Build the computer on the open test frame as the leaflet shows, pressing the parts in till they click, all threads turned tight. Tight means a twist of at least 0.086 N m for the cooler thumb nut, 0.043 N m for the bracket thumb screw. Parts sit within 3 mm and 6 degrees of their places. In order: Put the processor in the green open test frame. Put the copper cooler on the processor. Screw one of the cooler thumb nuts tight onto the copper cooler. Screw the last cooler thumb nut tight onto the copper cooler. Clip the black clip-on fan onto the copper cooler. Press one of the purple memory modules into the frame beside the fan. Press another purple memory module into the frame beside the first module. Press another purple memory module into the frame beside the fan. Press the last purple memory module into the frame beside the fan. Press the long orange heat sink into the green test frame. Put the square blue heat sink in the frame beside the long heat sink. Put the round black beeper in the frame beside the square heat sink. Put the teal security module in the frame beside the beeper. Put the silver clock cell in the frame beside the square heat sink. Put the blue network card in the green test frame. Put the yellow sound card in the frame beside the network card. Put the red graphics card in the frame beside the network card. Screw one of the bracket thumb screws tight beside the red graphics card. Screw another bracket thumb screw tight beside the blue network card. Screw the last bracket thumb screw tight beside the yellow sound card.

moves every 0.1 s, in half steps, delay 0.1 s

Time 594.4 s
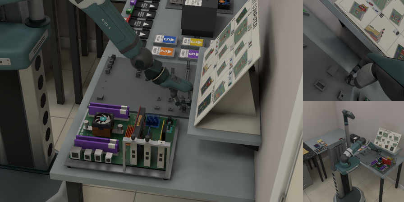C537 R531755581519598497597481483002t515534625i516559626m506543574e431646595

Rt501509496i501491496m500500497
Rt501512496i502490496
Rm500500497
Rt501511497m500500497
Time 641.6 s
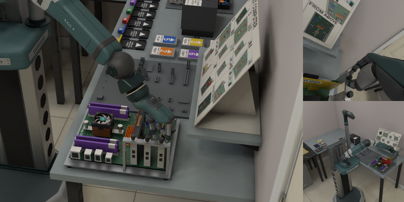C537 R509724504507600495581491442007t511530624i521560626m506544569e414636566

Rt496507500i504493499
Rt504509499i498491498
Rt509511499i494489497
Rt511507500
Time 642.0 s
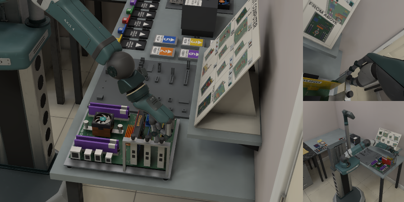C537 R509724504507600495581491442000t506538624i525552625m506544569e414636566

Ri496493497
Rt509505499
Ri497493497
Rt510506497i496492496
hold
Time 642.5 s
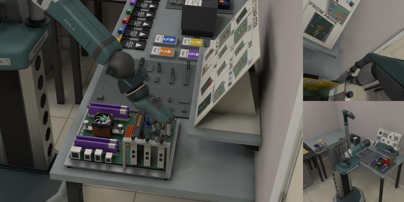C537 R509724504507600495581491443000t507539624i523553626m506544569e414636566

Rt511507497i497491496
Ri498491496
Rt512509497
Rt509509497
